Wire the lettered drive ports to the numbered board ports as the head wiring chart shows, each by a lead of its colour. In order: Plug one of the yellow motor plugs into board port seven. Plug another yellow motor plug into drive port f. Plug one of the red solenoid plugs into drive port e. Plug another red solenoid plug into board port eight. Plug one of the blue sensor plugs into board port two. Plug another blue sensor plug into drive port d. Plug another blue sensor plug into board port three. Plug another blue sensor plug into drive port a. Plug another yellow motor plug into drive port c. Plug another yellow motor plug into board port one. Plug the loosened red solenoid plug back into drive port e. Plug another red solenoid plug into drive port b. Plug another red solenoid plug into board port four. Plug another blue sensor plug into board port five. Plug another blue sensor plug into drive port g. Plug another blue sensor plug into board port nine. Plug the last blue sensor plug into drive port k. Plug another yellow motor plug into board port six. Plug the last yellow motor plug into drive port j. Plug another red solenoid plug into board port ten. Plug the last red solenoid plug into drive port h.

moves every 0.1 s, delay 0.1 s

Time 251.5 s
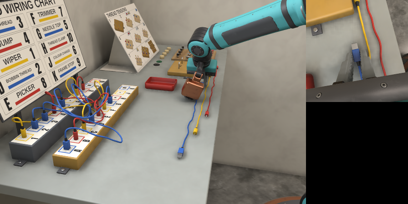C523 R553610546513586549596500473022

R501502498
R500502497500500500480
hold
hold
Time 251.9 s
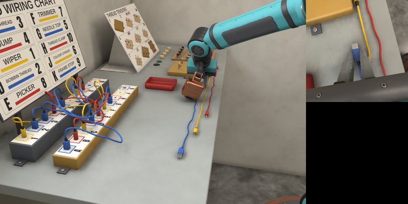C523 R553610546513586549596500473013

hold
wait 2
R499493497
R496483496497500501500
R484472492490500503500
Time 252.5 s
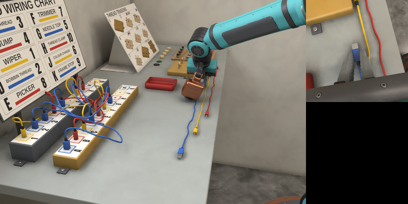C523 R552609545513587548596500473013

R471467487482500505500
R453467482473500507500
R440469477466500509500
R432473474462499510500
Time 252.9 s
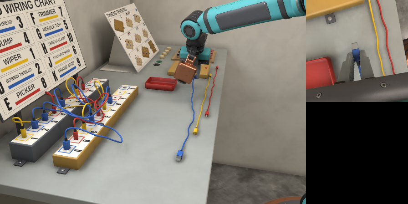C523 R542599541508595529596500473013

R428476472459499511500
R427480472458499511500
R427483471458500512500
R427487471458500512500
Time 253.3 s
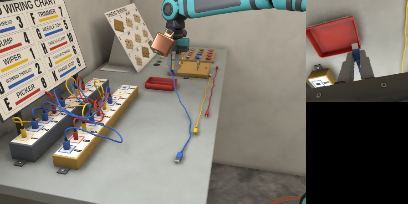C523 R515591531494597478596500473013

R427489471458500512500
R429494472458499511500
R432498473460499511500
R440503476464500510500
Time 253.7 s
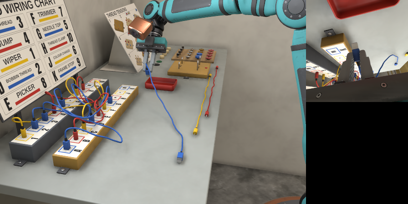C523 R490589523483575436597500474013

R449507480470500508500
R464511485478500506500
R476513489485500504500
R488510493
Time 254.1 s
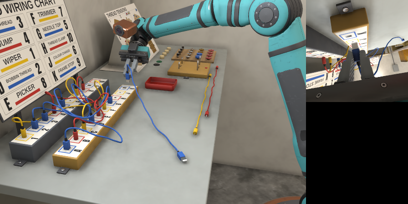C523 R476593518478553418597501474013

R495504496
hold
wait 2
R500502500
R500504500
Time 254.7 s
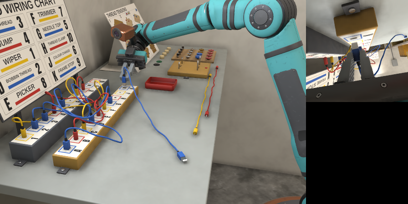C523 R475594517477550416597501474013

R500506500499501500500
R501506499
R501506499
R501507499
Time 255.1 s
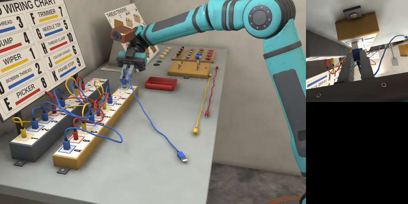C523 R475596517477549416596500473013

R500508499
R500509499501500500500
R500509499
R500511499
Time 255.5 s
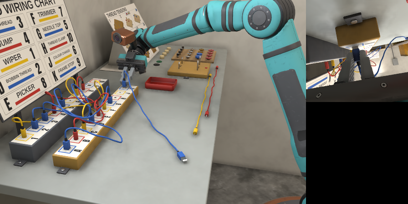C523 R475598517476548416596501473013

R500510499
hold
R500503499
R500500499
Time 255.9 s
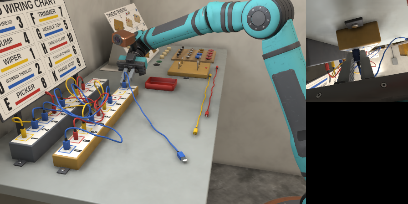C523 R475600517476548415596501473013

R500499499
hold
hold
R500499499501500500515
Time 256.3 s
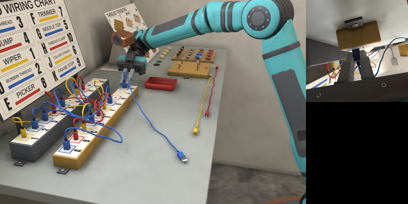C523 R475600517477549416596500474013

hold
hold
hold
R501498499501504500500
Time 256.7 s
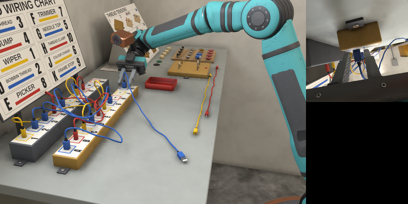C523 R474600517477549416596500474028

R501498499502511500500
R501497499503519499500
R501497499504526499500
R500498499504533498500
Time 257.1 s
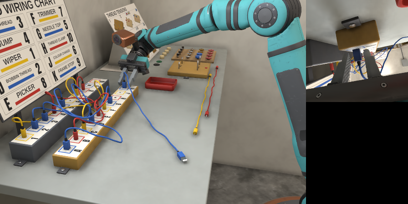C523 R474599517463552423590500457028

R500498499505538497500
R500498500505541496500
R500498500505542495500
R500499500505542495500
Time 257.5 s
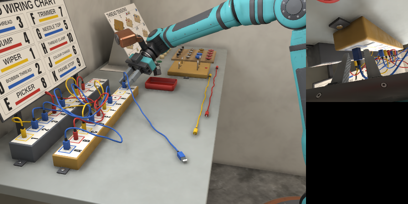C523 R474599517437557448563499422028

R500499500504543495500
R500499500504543495500
R501499500503542494500
R500499500502539494500
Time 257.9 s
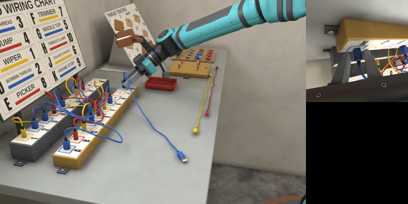C523 R474600517424564485519499402028

R500499500502536495500
R500499500501530496500
R500499499501524497500
R500498499501517498472
